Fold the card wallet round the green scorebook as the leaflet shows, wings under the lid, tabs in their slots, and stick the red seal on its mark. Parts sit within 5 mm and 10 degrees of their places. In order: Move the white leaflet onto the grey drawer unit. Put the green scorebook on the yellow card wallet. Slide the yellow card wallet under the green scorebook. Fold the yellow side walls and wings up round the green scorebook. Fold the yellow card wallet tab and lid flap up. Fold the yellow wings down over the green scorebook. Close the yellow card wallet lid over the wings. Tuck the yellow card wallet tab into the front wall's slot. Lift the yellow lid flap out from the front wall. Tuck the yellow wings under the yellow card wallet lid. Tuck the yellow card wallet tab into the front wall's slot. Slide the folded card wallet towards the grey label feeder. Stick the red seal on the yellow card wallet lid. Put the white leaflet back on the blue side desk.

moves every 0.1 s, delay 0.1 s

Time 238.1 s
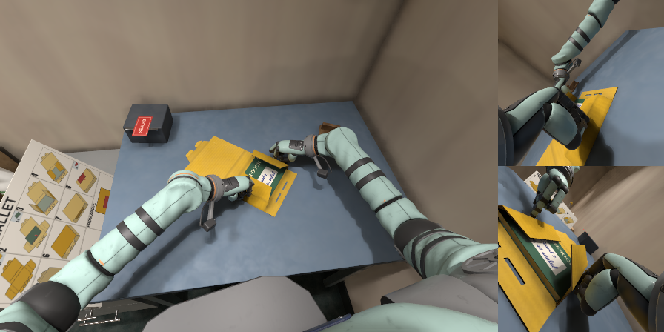C556 R519650361464593511410463522000t518537568i514540605m505537562e581611287 L501646326528594517418533453000t518463568i514458605m505463562e420613254 E483550

R468498500499493495500 L497500490499499502500i499498501
R469498498499493496500 L498500491499498502500
R471498497499493496500i499504501 L498500493498498502500
R473498497499494497500 L499500494499499502500
R475498497499495497500t500501499i499504501 L499500495499499502500i499496501
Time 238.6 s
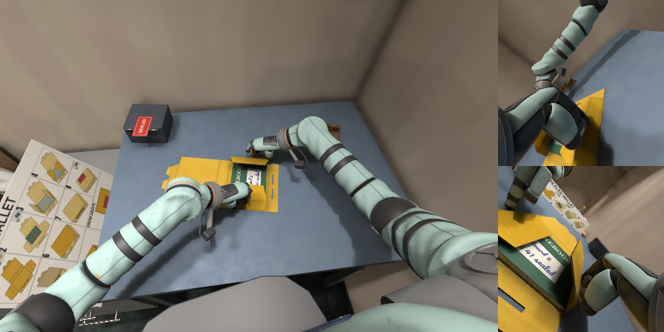C556 R503650361471596504405470511000t517537568i514541605m505537562e571609296 L499646322524596515419529449000t518463568i514460605m505463562e419614251 E483550

R478497496499495497500i500501500 L498500497
R482498496499496498500t501501499i500499500 L498499498499499501500i500498501
R489498497500498499500 L499499498i500499501
hold
Li499499500
